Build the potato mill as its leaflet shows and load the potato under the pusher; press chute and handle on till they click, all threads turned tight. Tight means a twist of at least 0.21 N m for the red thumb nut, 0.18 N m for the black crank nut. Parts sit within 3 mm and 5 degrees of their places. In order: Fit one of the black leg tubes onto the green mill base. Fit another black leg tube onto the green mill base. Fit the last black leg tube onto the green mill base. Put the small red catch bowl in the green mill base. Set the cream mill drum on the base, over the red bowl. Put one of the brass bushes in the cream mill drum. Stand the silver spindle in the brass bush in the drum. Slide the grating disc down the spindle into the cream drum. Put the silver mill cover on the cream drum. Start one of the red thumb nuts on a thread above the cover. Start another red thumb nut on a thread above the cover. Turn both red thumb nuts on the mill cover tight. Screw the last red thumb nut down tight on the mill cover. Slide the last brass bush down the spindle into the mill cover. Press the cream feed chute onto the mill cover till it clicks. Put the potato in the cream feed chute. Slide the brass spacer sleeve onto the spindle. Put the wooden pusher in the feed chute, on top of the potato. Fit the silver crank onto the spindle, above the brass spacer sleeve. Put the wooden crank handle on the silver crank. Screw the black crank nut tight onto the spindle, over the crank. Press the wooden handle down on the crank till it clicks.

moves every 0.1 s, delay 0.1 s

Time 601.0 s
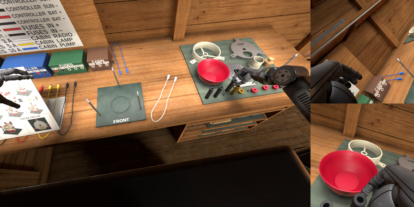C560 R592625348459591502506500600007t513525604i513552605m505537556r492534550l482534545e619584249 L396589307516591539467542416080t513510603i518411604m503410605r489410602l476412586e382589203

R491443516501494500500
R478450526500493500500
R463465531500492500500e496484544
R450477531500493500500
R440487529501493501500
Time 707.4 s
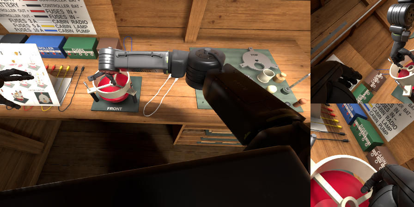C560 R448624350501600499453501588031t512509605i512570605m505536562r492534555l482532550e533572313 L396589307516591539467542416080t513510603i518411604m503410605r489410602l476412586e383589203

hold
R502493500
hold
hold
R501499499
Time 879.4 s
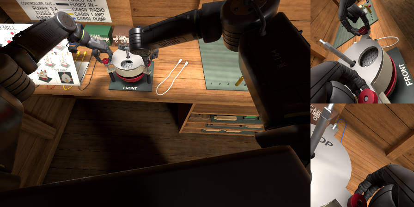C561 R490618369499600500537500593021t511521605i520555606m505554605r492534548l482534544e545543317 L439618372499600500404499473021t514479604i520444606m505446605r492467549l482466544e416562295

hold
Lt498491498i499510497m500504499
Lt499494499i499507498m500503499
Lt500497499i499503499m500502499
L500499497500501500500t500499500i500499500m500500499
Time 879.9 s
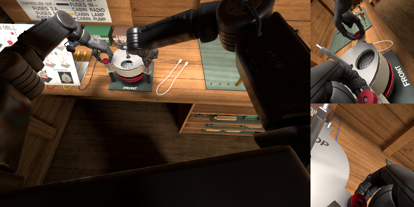C560 R490618369500600500539500592022t511521605i520555606m505554605r491535548l482534543e545543317 L439618372499600500403499476022t512480604i520444606m505446605r492466548l482465543e417563296

L499499498500492500500t500501500i500499500m500499500
L499499498500476500500t500501500i500498500m500498500
L500499498500460500500t500502500i500498500m500498500e454489477
L500499497500450500500i500498500m500498500
L501499497501446499500
Re498502500 L502499497501445498500i500499500e482463489
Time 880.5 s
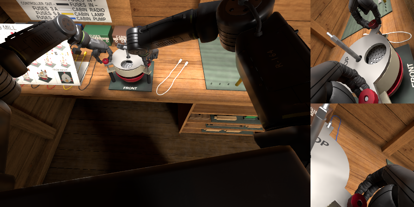C560 R490618369500600500539500592022t511521605i520555606m505554605r491535548l482534543e545543317 L439618372497600499418497443027t512482604i521440606m505443605r492466548l482465543e405559290

L502499497502450498500t501495500i499506499m500504500r500501508l501502507
L502498497502465498500i499507499
L501499498501486498500t501495500i500507499m500505500
L501499499500512499500t501497500i500501500m500501500
L501499499499533500500t503492498i499503499m500504498r500499499
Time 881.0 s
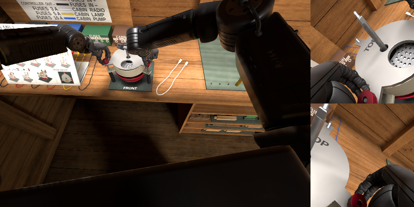C560 R490618369500600500539500592022t511521605i520555606m505554605r491535548l482534543e544543317 L439618372499600500464500407024t511481605i520444606m505445606r492467555l482467549e400546287

L500499499499547500500t503485496i499506498m500506497r500500497l500500498
L500499499500554499500t502484496i499507498m500506497
L501499499500556498500t500484496i499509498m500507498
L501499498501554498500t499485496r500500498l501500498
L502499497501541498500r500500498
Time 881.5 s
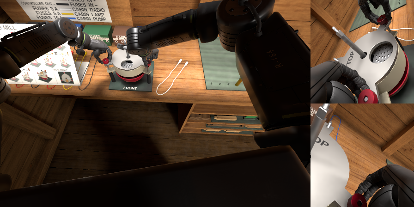C560 R490618369500600500539500592022t511521605i520555606m505554605r491535548l482534543e545543317 L439618372498600499413498450021t514478604i520443606m505446605r492467553l482467548e409561292

Lt498486496i499510497r500500498l501500498
hold
Rt506518495r500501499l500501499 L500499497500503501500r500500498l500500498
hold
L500499498
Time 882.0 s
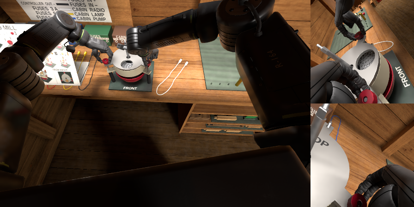C560 R490618369500600500539500592022t511521605i520555606m505554605r491535547l482535543e545543317 L439618372500600500403500476021t512479604i521444605m505446605r492467550l483467545e417563296

Lt500485496i498508498m500507497r500499499l500499499
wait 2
Lr499499499l500499499
hold
L500499497
hold
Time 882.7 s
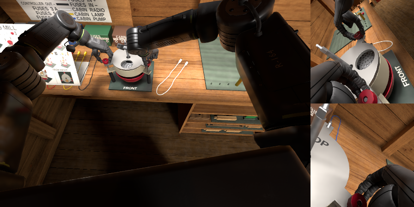C560 R490618369500600500539500592022t512521605i520555606m505554605r491535547l482535542e545543317 L439618372500600500403500477021t512479604i520444606m505446605r491465548l482465543e417563296

Lr500499499
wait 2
R499499500500501500500t504511498i500495499m500497499 L500499497500501500500t500491498i499505499m500504498
R499500500500500500500t501502500i500499500m500499500 L500500498500499500500t500498500i500501500m500501500
R499500500500487500500t500499500i500501500m500501500 L500500498500485500500t500501500i500499500m500499500e479496491
R499501499500472500500t500499500i500502500m500502500e523502501 L500500498500469500500t500502500i500499500m500499500
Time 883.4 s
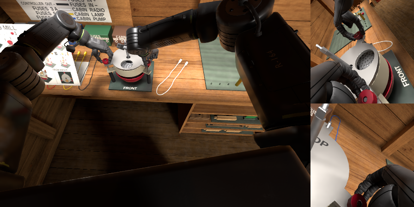C560 R490618369500600500536500593024t511519605i520556606m505555605r491535547l482535542e545543317 L439618372499600500404499473023t512480605i520443606m505445606r491465547l482465543e415562295

R500501499500459500500t501499500i500503500m500503500 L500500497500455500500t500502500i500498500m500498500
R500500498500450500500t501498500i500503500m500503500 L500500497501446500500t500503500i500498500m500498500
R501499498500447501500t500497500i500503500m500503500 L501499497501442499500i500498500m500498500e473464485
R502498498500448501500t500498500i500503500 L502498497502443498500t500500499i499499499
R502499499500450501500t500501500r500499503l500499501 L503499496502446498500e503461502
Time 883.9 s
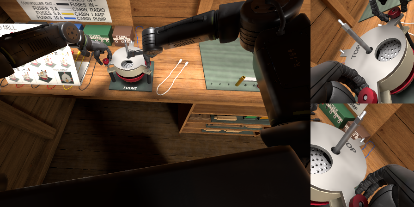C560 R490619369500600500471500596031t512516605i520560606m505559605r491535547l482535542e560543317 L439619372498600499447498415029t512483604i520439606m505441606r491465547l482465543e400551287

R502499499500451501500i500500499m500501500r500498504l501498504 L503499497501448498500t500499500m500498500r500501504l500502502e507479504
R501499500500451501500t501502499r500499506l501497504 L502498498502447499500i500501500r500501503l500501504
R500498500501450501500l500499505 L501498500502445500500r500501506l500501503
R499498500501448502500r500499503 L500497500502442501500l500500502
R500498500501445502500r500500502 L501498500502440501500r500501502l500500501
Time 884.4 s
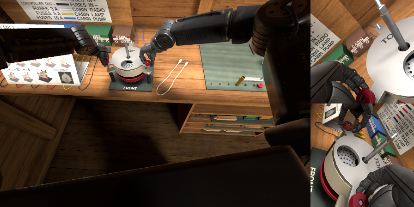C560 R490618369502600499420502559029t512518604i520560605m505560605r492534553l482533548e566545316 L439619371500600499513499401029t512482604i520440605m505440606r492466552l482467546e403545289

R501499499500442502500r500500502l500500501 L501498500501437501500t501500500r500500502l500500501e544505524
R501499499500445502500t500503500i500498500m500497500l501500502 L501499499501439501500t501497500i500503500m500504499r500500502l501501504
R499499498500460503500t500504500i500496500m500495500 L501499498500456501500t501500500i500505500m500506499
R499499497500481502500i500501500r500500501 L501499497500480501500
R500499497500512500500t500504500m500495500 L500499497499513500500i500505500m500505500e494496497
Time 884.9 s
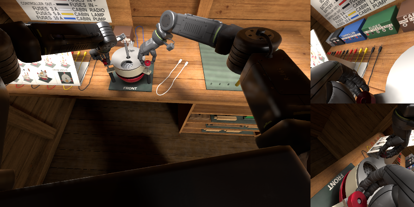C561 R490618369499600500400499491025t513520604i520559605m505556605r492534555l482533550e559562316 L439618371500600500580500440026t512482604i520444605m505444605r492466555l482468550e418547297

R501499497500536499500t500505499i500497499m500498499e526483497 L500499497499539500500i500505500m500499500
R501499497500551500500t501515496i499492498m500494497r500500498l500500498 L501499497500555500500t500493499i500503499m500502499l500500499
R500498497500556501500t503523492i499487497m500489495 L501499497500561500500t501483496i499507497m500506497r500500498l500500498
R499498497500555502500t504524491m500488495r500500497 L501499497500561499500t502475492i498512495m500512495e467501481
R499498497501553502500i498487497m500488495l501500498 L500499498500559499500t502476492i498513496m500513495r500500497l501500498
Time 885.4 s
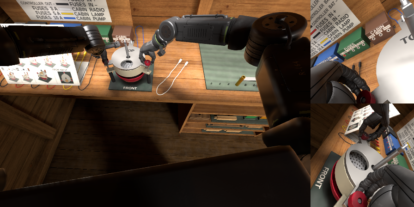C561 R490618369502600499411502546020t511524604i520558604m505555605r492534554l482533549e567553316 L439618371499600499531499405022t514479604i520445605m505444605r492466554l482468549e408544292

R499498497501551501500t506524491r500500498 L500498498500556499500t501476492i498514496l501500498
R499498498501549501500r500500498l501500498 L499498499501554499500t501477492r500500498
R499498498501550501500r500500498l500500498 L500498499501554499500i498515495m500514495r500500498l500500498
R499498499501552501500 L499498499501557499500r500500498l500500498
R498498499501554500500r500500498l500500498 L499498499501559498500
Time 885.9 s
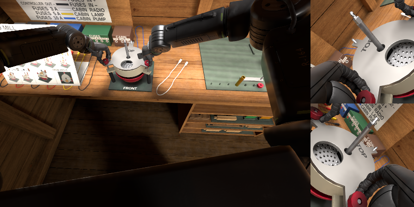C561 R491619369500600499472501596019t511523604i520557605m506554604r492533551l482533546e559541316 L439618371497600499446497416021t515478604i520445605m506445605r492466551l482468546e399552287

R498498499501554500500e459505503 L499498499500559498500t499476491i498514495r500500498l500499498
R498498499501552499500t507525491m499489496r500501498l500500498 L499499499500557497500
R498498500501543499500t504513496i499494498m499495498r500500499l500500499 L500499498500547497500t498488497i499507498m499506498
R498498500501528499500t501500500i500501500m501500500r500500501l500500501 L501499497500531497500t498500500i500501500m500499500r500500501l500501501
R499498500501506499500t501499500m501501500 L500499497500507499500t497502500i499500500
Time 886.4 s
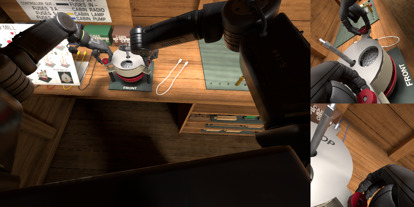C560 R490618369499600499537501593021t509522604i520556605m505554605r492534549l482533544e546543317 L439618372499600500404499473022t520479604i520443606m505445605r492466549l482467544e415563295

R499498500501483500500t502499500i500503500m501502500e511496500 L500499497500482500500t496502500i500499500m501498500
R499498499501466500500t502499500i500503500m500502500 L500499497500463500500t497502500m500498500
R499499499501454500500i500503500m500502499 L500499496501450499500t499502500i500499500m500497500e454481475
R500499499501448500500t502500499i500501500m500502499 L501499497501443499500i500499499m500497500e465470479
R501499499500447501500i500499500 L502499497501441498500i499499499
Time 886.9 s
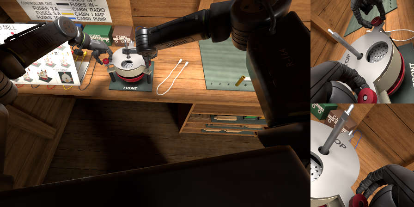C560 R490618369500600500501500600027t510519604i520560605m506558605r492534550l482533545e552542317 L439619372497600500422498438028t516482604i520440606m506441605r492466550l482468545e405561290

R502499499500448501500t501500500 L503499496501443498500
R502499499500450501500 L503498497502446498500t499500500r500500501l500500501e503473502
R502499499501451501500t501500501i500502501m499502501r500500504l500499503 L502498498502447499500t498500500r500500503l500500502
R500498500501452502500i500501501r500500505l500499504 L501498499502447499500t497499500l500500502
R500498500501450502500r500501504 L501498500502444500500m499500500r500499503l500499502
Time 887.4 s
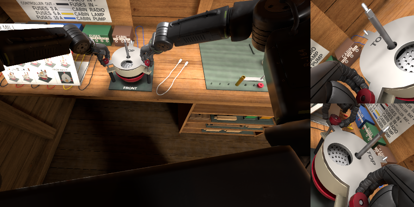C560 R490618368501600499433501574029t512518604i520560605m505560605r492533552l482533547e563542316 L439618371499600499490499400030t515483604i520439605m506440605r492467552l482468547e400547287

R500498500500447502500r500500502l500500502 L500498500501440500500r500500502l500499502
R501499500500443502500 L501499500501437501500r500500502l501500501e542502524
R501499499500441502500t500502500i500498500m500499500 L501499499501435501500t499500500m500502500r500500502l501500502e550504526
R500499498500452503500t500505500i500494500m500495500 L501498499501448501500i500504500m500505500
R500499497500470502500t500505500 L501498498500468501500m500505500l500500501e530501512
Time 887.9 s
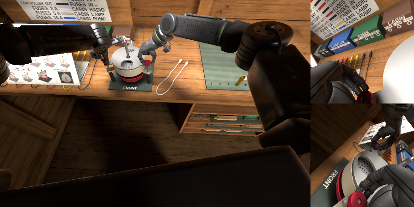C561 R490618369500600500400500500027t513520605i520559606m505559605r492533555l482532550e561560316 L439618372500600500574500433029t513482604i520440605m505442605r492466555l483467550e416546296

R500500497500500501500t500505500i500498499m500495500 L501499497499500501500i500504500m500505500
R501499497500528499500t500503500i500495499m501500500 L501499497499530501500i500504500m500501499e483490491
R501499497500547499500t501513496i499491497m500496498r500501499l501501499 L501499497500551500500i500504500
R500499497501555500500t503522492i498485496m500491496r500500498l501500498 L501499497500560500500t500499500i500501500m500502499
R500499497501556501500t504526490i498483495m499488495r500500497 L500499497500562500500t501489498i499504499m500507498r500500499l500500499
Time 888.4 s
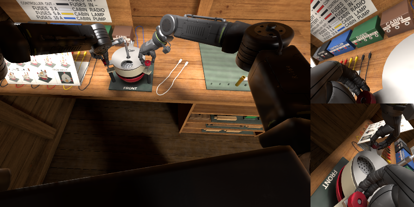C561 R490619369502600500405502532020t510523604i520557605m505555605r492534554l482533549e566555316 L439618371499600500546500411026t512482604i520444606m505444605r492466556l482467550e410544293

R500498497501554502500l500500498e497462500 L500499498500561499500t502479494i499509497m500511496r500500497l500500498e472503484
R500498498501552502500t508525491r500500498l500500498 L500499498500559499500t502474491i498514495m500514494l501500498
R500498498501551502500t510523492i497487496m500490496r500500498 L502498499501556499500t501477492l501500498
R500498499501551501500t513526490i496487495m500489495r500500498l501501498 L502498499501555499500t498479493i499516495m500512495r500500498l501500498
R501498499501552501500t514526490i496487496m500489496r500500498 L503498499501556499500i499516495r500500498l500500498
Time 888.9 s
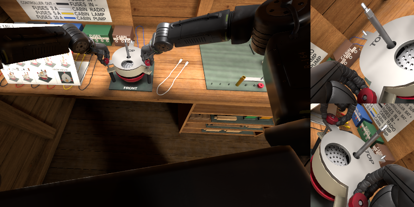C561 R491618368500600499453501589018t506523604i521554605m505554604r492534551l482533546e564544316 L439618371498600499465498406020t516478604i519443605m505447604r492466553l483467547e400547287

R500498499501554500500t514526490r500500498l500501498 L503498498501559498500t496478492r500500498l500500498e510543507
R500498499501555500500t514526490r499500498e459503504 L502498497500560498500i498515495m499510496r500500498l500500498
R500498499501553500500e456500502 L502498497500559498500
R500498498501547499500t515527489r500501499l500501499 L503498496500552497500t494478492r500500498l500499498
R500498498500531499500 L503499495500535497500
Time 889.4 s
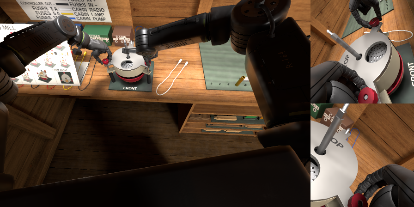C561 R490619369499600500519500598018t506523604i520554605m505554604r492534549l482534544e553545317 L439619372497600499411497455019t519477604i519442605m504449604r492466550l482467545e406559290

R500498498500517499500t518528489r500501499l500501499 L503499495500518498500t490479492i500518494r499499498
hold
Rt520528488r499501499 L502498494500503500500
R499498498500501500500 Lt488479492i499517495m501507497r500499499l500499499
hold
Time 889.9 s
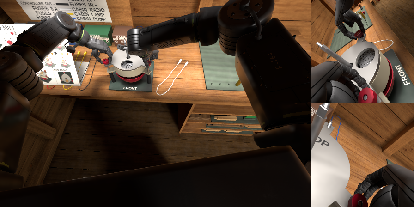C561 R490619368500600500539500592018t506523604i520554606m505554605r491535547l482535543e546545317 L439619372499600500403500476019t518477604i521443605m503449604r491465548l482466543e416562295

R499498499t515526491i497488496m499491496r500501500 Lt493481493i497514496m501508496l500499500
Rt509512497i499494498m499496498 Lt495491497i499506498m501504498
Rt500499500i500501500m501500500r500499500 Lt500501500i501500500m500500499r500501501l500501501
Rm501501500r500499500 Li501499500m500499500l500501500
Rt502499500i500502500m500502500 Lt499502500i500499500m500498500
Rt502499500i500503500m500502500 Lt499502500i500498500m500498500
